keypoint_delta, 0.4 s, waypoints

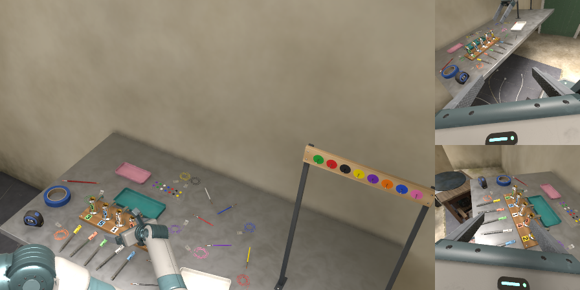R -280 1379 1196, -54 59 60, 77 6 64, 120. L -801 1353 1030, 83 50 23, 24 5 -97, 128. Base. Camera 2347, 3 63 78, 100 -5 0

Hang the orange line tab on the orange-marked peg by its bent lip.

R398503570537539482493526465 L501500499 B500499500
